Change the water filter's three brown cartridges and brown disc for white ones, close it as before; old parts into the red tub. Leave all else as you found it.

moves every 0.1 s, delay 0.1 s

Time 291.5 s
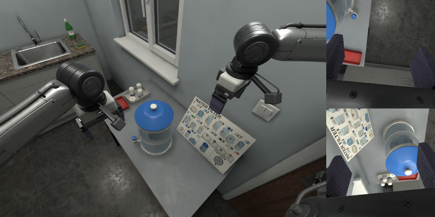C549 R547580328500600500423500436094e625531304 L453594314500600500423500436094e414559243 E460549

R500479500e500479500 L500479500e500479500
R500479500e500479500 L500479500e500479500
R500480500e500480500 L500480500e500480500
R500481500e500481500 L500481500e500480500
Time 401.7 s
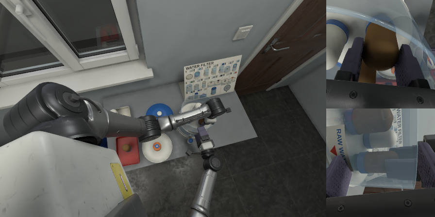C569 R550698292477517596496402517094e523657183 L561699310500600500498500400046e482652285 E560569

L500489500500503500500
L500476500500508500500
L500461500500513500500
L499452500500517500500
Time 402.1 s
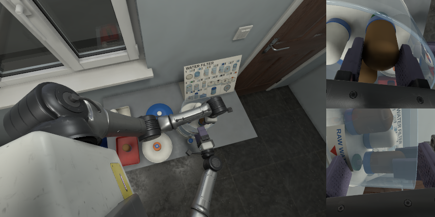C569 R550698292477517596496402517094e523657183 L561694310500600500492500400046e482652286 E560569

L499446500500519500500
L495448500500520500500e504495518
L486462500500518500500e488496538
L475479499500517500500e472494559
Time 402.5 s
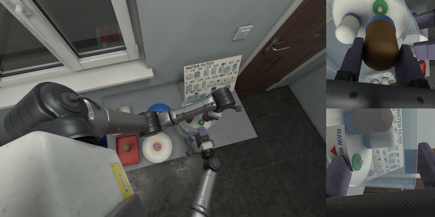C569 R550698292477517596496402517094e523657183 L560672310501600500466500406046e483650291 E560569

L466488499500516501500e465491559
L457494498499517501500e459494545
L449499497499518501500e452498531
L444501497499519501500e447500523
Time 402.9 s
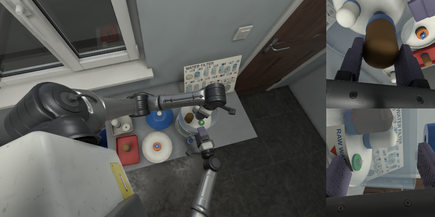C569 R550698292477517596496402517094e523657183 L547665309501600501444501417046e470648313 E560569

L443501497499520501500e446495525
L444504497500520501500e444487529
L444507496500520500500e444484525
L448516492499520500500e445486516
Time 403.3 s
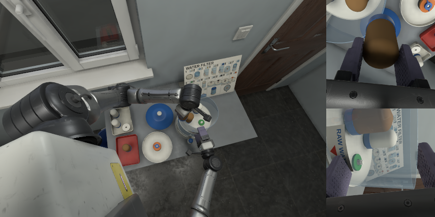C569 R550698292477517596496402517094e523657183 L523666308500600501423500437046e447645324 E560569

L451525489499519501500e449487509
L455529487500519501500e453485506
L455531487500519500500e456483505
L456532487500519500500e459482505
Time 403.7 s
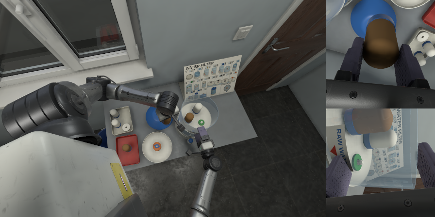C569 R550698292477517596496402517094e523657183 L502675304500600500408500462046e425639330 E560569

L456532487500519500500e461484500
L456531487500519500500e465484498
L455531486500520500500e469483499
L456531487500519500500e474482501
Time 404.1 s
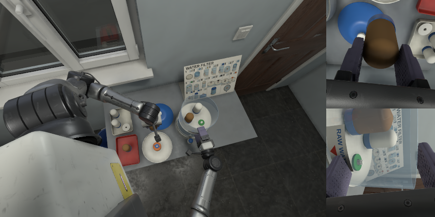C569 R550698292477517596496402517094e523657183 L483689299500600500401500490046e408632330 E560569

L456531487500519501500
L456531488500519501500
L456531487500519500500
L457532487499519500500
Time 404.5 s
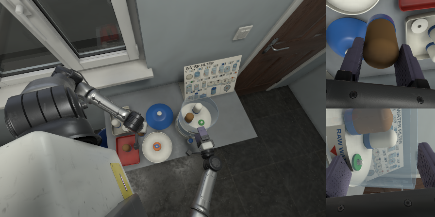C569 R550698292477517596496402517094e523657183 L464703294500600500402500519046e398625330 E560569

L460534488499518500500
L468540491500514500500
L478545493500509500500
L489540495500504500500e506517487
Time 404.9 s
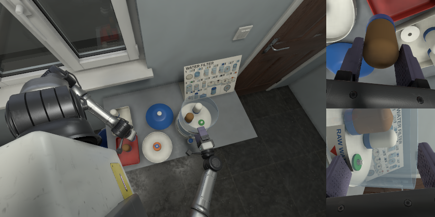C569 R550698292477517596496402517094e523657183 L447718290500600500410500543046e393624328 E560569

L496529498
L500515500500500501500
L500505500
hold
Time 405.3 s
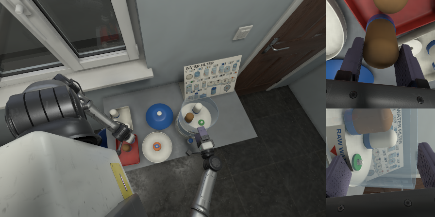C569 R550698292477517596496402517094e523657183 L445731288500600500412500547046e395630323 E560569

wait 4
L499499500
hold
hold
hold
L500507500
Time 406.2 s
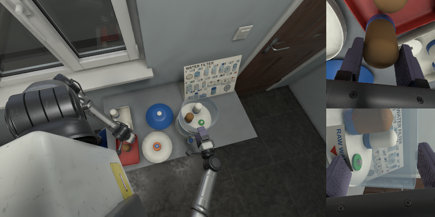C569 R550698292477517596496402517094e523657183 L445731289500600500411500547046e395630323 E560569

L500515500
L500521499
L499522499
L499520499
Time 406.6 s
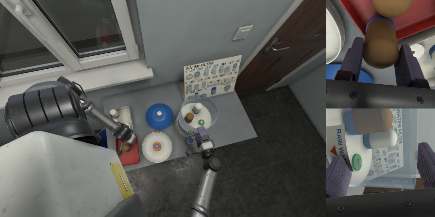C569 R550698292477517596496402517094e523657183 L445737289500600500411500547046e397633321 E560569

L500516499500500500512
L500509499
L500503500
hold
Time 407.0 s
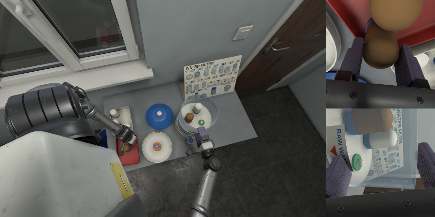C569 R550698292477517596496402517094e523657183 L445743289500600500411500546046e399636317 E560569

hold
hold
L499499500
L499494499
L499488499
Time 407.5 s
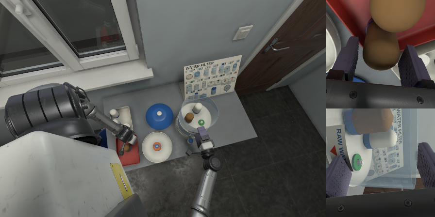C569 R550698292477517596496402517094e523657183 L445744289500600500411500546058e399636317 E560569

L499480500
L498475502500500500504
L488477511e490479518
L477483520e489474522
